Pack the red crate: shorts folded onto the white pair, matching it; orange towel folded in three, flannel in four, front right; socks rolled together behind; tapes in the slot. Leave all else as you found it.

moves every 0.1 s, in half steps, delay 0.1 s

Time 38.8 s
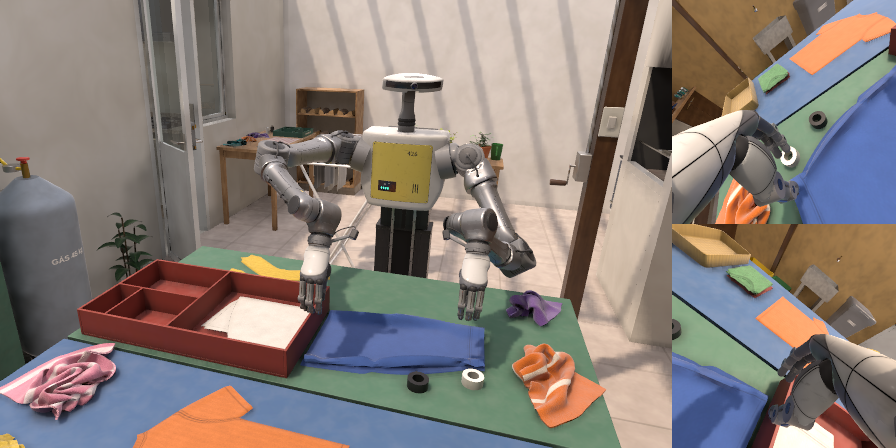C520 R489652529502600505475506403046t513520634i525582635m507582636r489582631e448577623 L584654530501600506525494597045t514480634i525418635m506419635r489418631e644652600

R466444522496492501500t500499500i500501500m500501500r500501500 L448438544494492501500t500501500i500499500m500499500r500499500
R464446522496490501500t499496500i500503500m500504500r500503500 L444440545496492501500t499504500i500496500m500496500r500496500
R464452522496492501500t500499500i500501500m500501500r500501500 L442444545496492501500t500501500i500499500m500499500r500499500e460474468
R464456522496492501500t499497500i500504500m500503500r500504500 L442448545498492498500t499503500i500496500m500496500r500496500e475458460
R464458522498492500500t500499500i500501500m500500499r500501500 L442452543498492498500t500501500i500499500m500499500r500499500e495434448
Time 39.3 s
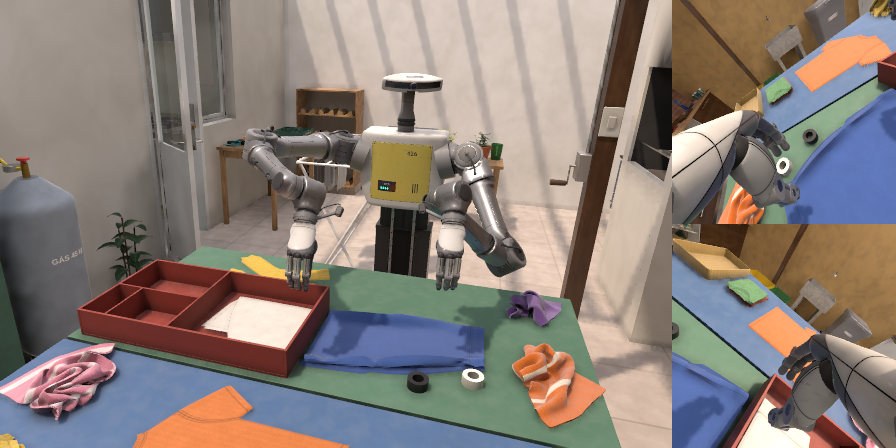C520 R479639534500600501482501402052t513517635i525585635m507585636r489586631e438571632 L570639541500600501517499598052t513483634i525415635m506415635r489415631e634647593

R464464522498492500500t499496500i500504500m500504500r500504500 L441460539500492500500t499504500i500496500m500496500r500496500e510412441
R465468520500492500500t500499500i500501500m500501500r500501500 L442466535500492502500t500501500i500499500m500499500r500499500e510404441
R467472519500492500500t499496499i500503500m500504500r500503500 L442470533500494502500t499504500i500497500m500496500r500496500e497406447
R468476521500492500500t500499500i500501500m500501500r500501500 L442474533502494502500t500501500i500499500m500499500r500499500e482412455
R466476522500492500500t499497500i500503500m500504500r500503500 L441476531502492502500t499503499i500497500m500497500r500497500e469416462
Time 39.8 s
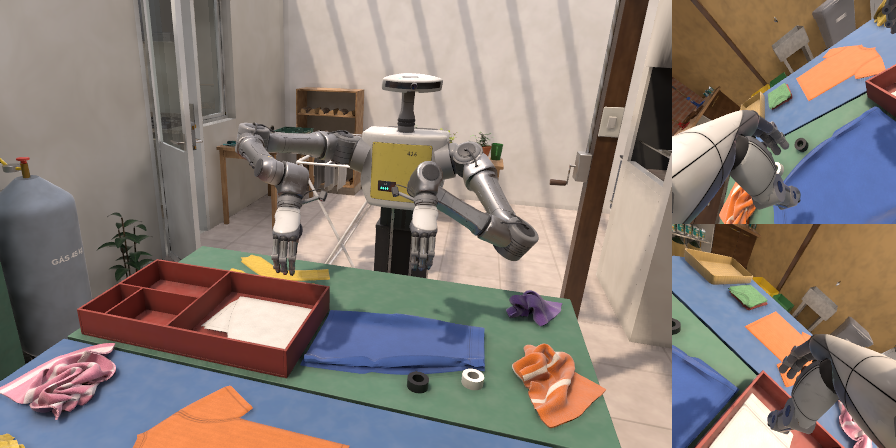C520 R470631539500600500490500400060t512513634i525589635m507589635r489589631e431568641 L553631550500600500510500599060t512487635i525411635m506411635r489410631e634623579

R464476522500494500500t500499500i500501500m500501500r500501500 L437476532502492500500t500501499i500499500m500499500r500499500e460420466
R466478522500494500500t500497500i500503500m500503500r500503500 L435476532500494500500t499503500i500497500m500497500r500497500e451424472
R466480522500492500500t500498500i500502500m500501500r500502500 L433478533500494502500t500501500i500499500m500499500r500499500e444428477
R465480520500492500500t500497500i500503500m500503500r500503500 L431480533500492502500t499503500i500497500m500497500r500497500e437434483
R464482522502492500500 L429482532500492502500t500501500m500498500r500499500e430440488
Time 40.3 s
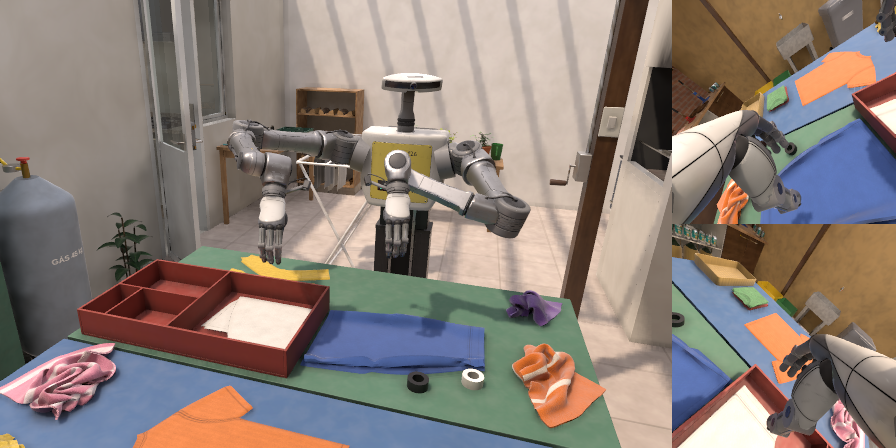C520 R459626545500600500497500400066t512510634i525592635m507592635r489593631e425567650 L535626558501600500503500600065t512490634i525408636m507408635r489408631e619603571

R462486522502492500500t500497500i500503500m500503500r500503500 L429484532500492502500t499503500i500497500m500497500r500497500e429450495
R462488522500492500500 L429488532502494500500t500501500i500499500m500499500r500499500e428448499
R467490519500494500500t500498500i500502500m500502500r500502500 L434490528500494500500t500503500i500498500m500498500r500497500e433438502
R473494518500496500500t500498500i500502500r500502500 L443492522500494502500t500502500r500498500e446432503
R483496514500496500500r500501500 L461494517500496502500i500498500m500498500e464442504
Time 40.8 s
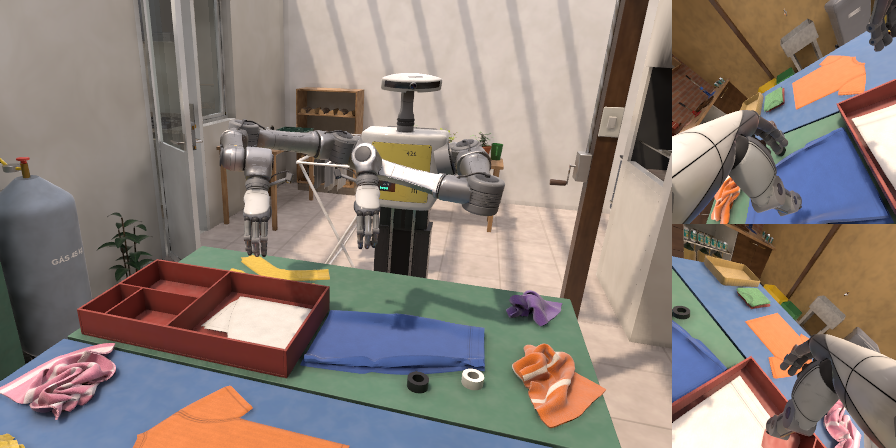C520 R449623550500600500503500400073t511507634i525595636m507595635r488596631e421568657 L516623566501600500496500600072t511493634i525405636m507405635r489404631e601586571

R488496509500496500500 L474496512500498502500t500501500e475456505
L487498507e488474503
R500498502 Le496494501
hold
hold
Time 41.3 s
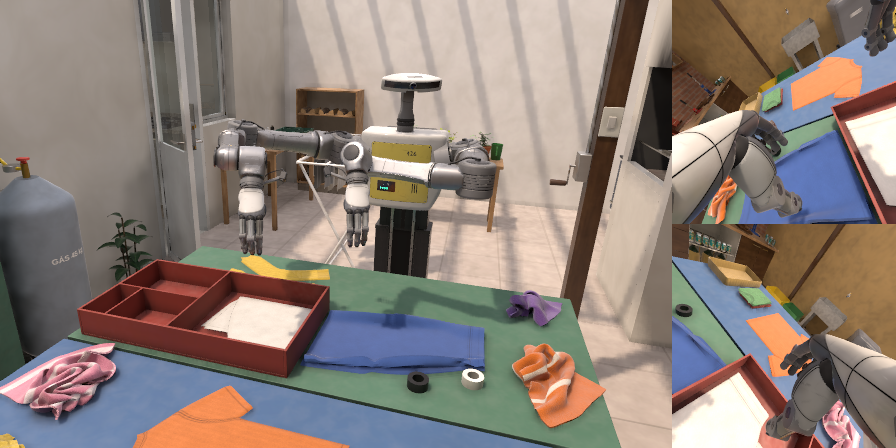C520 R447623551500600500505500400074t511506634i525596636m507596635r488597631e420569659 L512623567500600501495499600074t511494634i525404636m507404635r489404631e598580572

hold
hold
R505498503
R507498503 L504498501
hold
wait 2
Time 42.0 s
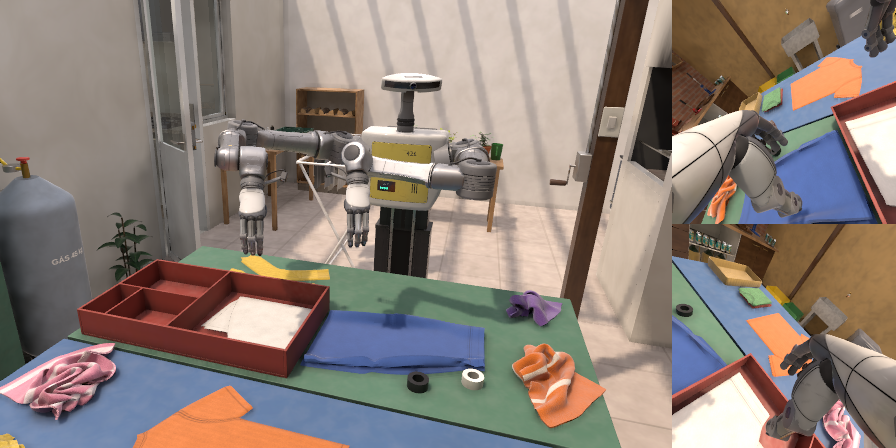C520 R448623551500600500505500400074t511506634i525596636m507596635r488597631e420568659 L513623567500600501495499600074t511494634i525404636m507404635r489404631e598580572

hold
B498496506
B496489518
L503496503 B493480530
B490472541
B487466552
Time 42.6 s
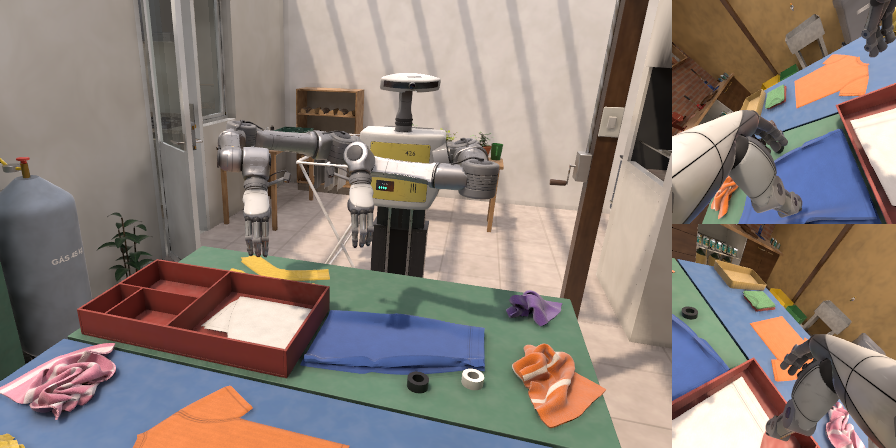C520 R453623547500600500512500401074t511506634i525596636m507596635r488597631e418568652 L517623567500600501489499599074t511494634i525404636m507404635r489404631e602580579

B485460561
B484455568
B484451574
B483449577
B483448578
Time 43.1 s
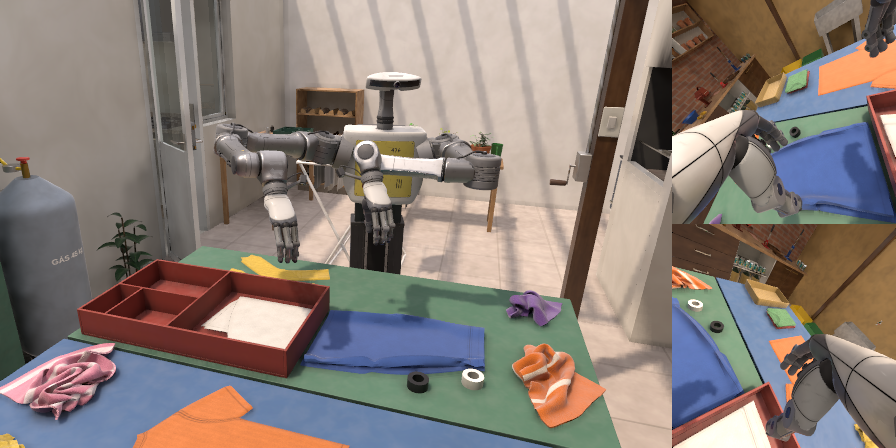C520 R474623537500600500536500407074t511506634i525596636m507596635r488597631e415569628 L531623572500600501465499594074t511494634i525404636m507404635r489404631e611580606

B483449577
R503496503 B483452573
B484456567
B486460561
B488466552
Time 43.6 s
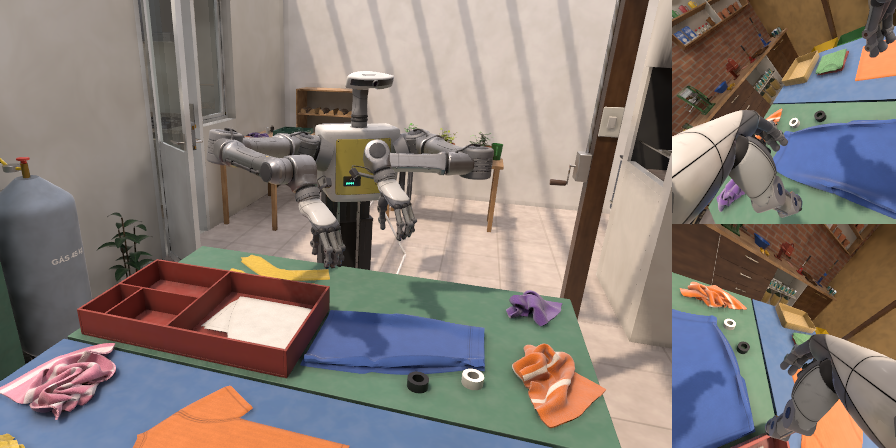C520 R499623532500600500559500419074t511506634i525596636m507596635r488597631e417568605 L544623581500600501441499581074t511494634i525404636m507404635r489404631e613580634

B490473540
B493481528
B496490516
hold
hold
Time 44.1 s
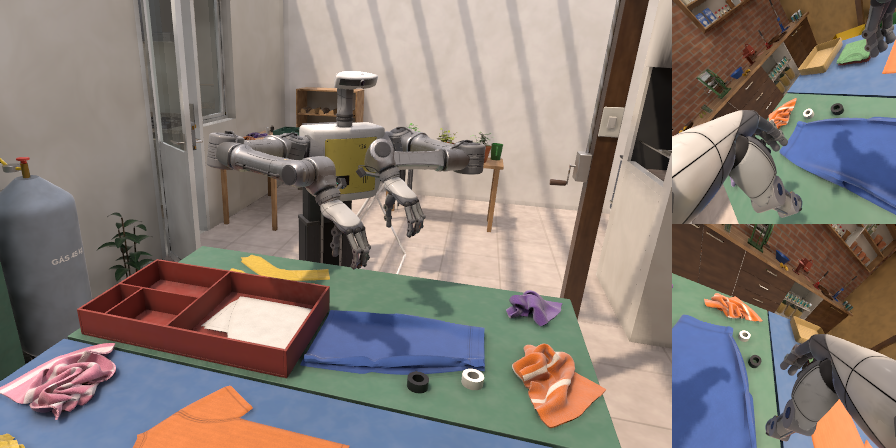C520 R509623531500600500568500427074t511506634i525596636m507596635r488597631e420568597 L549623586500600501432499573074t511494634i525404636m507404635r489404631e612580644

hold
hold
hold
R501498504
R508498509503502497500 L503498503
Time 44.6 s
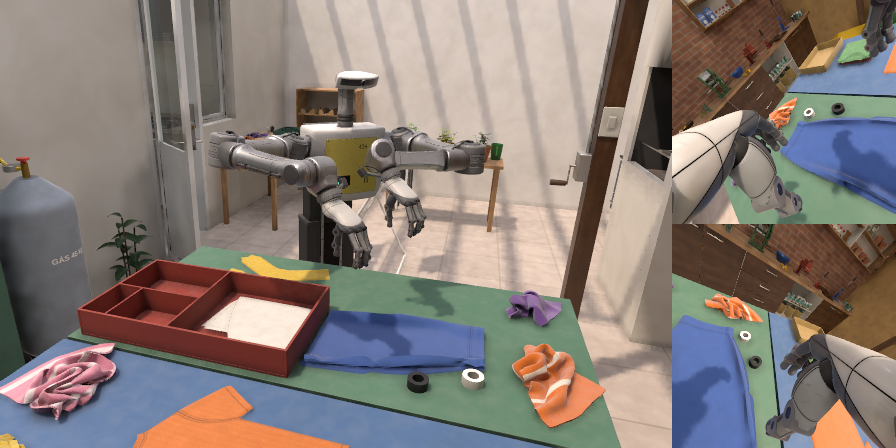C520 R509623532500600500568500427074t511506634i525596636m507596635r488597631e420568597 L549623586500600501432499573074t511494634i525404636m507404635r489404631e612580644

R519496514508506490500
R531496522516510480500
R543494530525516472500e509512494
R552490534532520467500e511512494
R561482538541526461500e512520491
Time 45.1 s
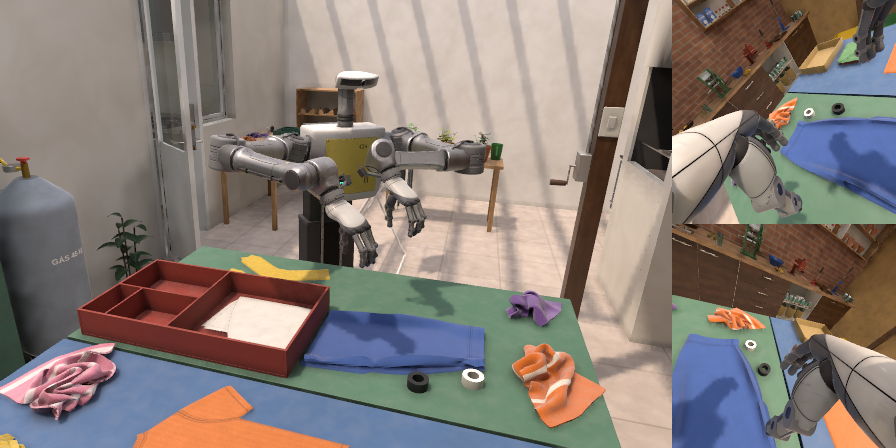C520 R518622537517598514561501421074t511506634i525596636m507596635r488597631e421570596 L549623586500600501432499573074t511494634i525404636m507404635r489404631e612580644

R566478541552532454500e510528492
R569468536559536449500e510528492
R570460530568542447500e512530491
R567450518580546444500e512536491
R562446505590550442500e512544491
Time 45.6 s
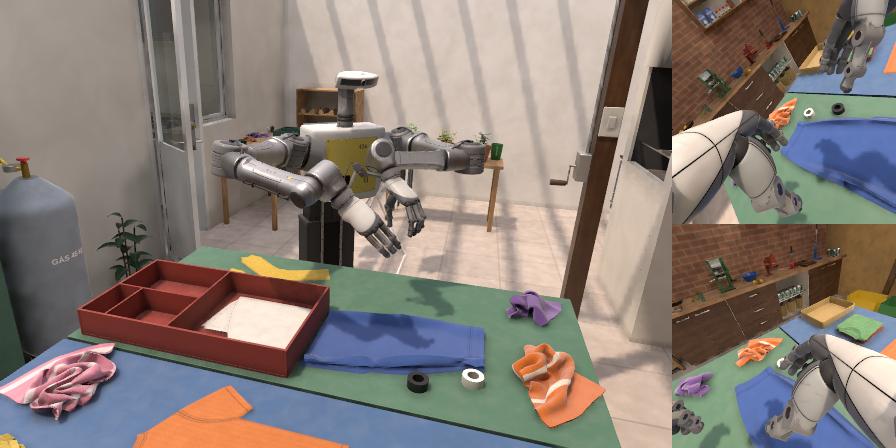C520 R538613547564562545537526411074t511506634i525596636m507596635r488597631e423576594 L549623586500600501432499573074t511494634i525404636m507404635r489404631e612580644

R554446486598554442500e514546491 Le500502500
R549456469606556441500e516554490
R542478450610558440500e523572491
R535512433614560439500e525590495
R520558422618562442500e530606498
